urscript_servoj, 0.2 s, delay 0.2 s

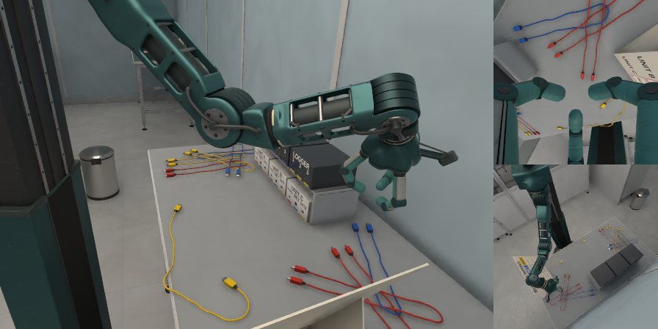R joints 24 40 71 49 -92 131, 592 -102 270, 0 26 -97, -77 -62 -17, 32, tips 0 -23 136, 22 13 136, -21 12 136. Torso joints 845. Base. Camera 312 -667 596, 5 90 -42, 100 -4 3
servoj([0.4239, 0.6974, 1.2380, 0.8471, -1.6094, 2.2780])
rq_move(199)
set_thumb([0.000, -0.023, 0.136])
set_index([0.022, 0.013, 0.136])
set_middle([-0.021, 0.012, 0.136])
set_torso([0.845])
set_base([0.000, 0.000, 0.0000])

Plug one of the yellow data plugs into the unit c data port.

servoj([0.3331, 0.5704, 1.4146, 0.8385, -1.7335, 1.9138])
rq_move(210)
set_thumb([0.000, -0.022, 0.135])
set_index([0.017, 0.010, 0.134])
set_middle([-0.016, 0.010, 0.134])
set_base([0.000, 0.000, -0.0002])
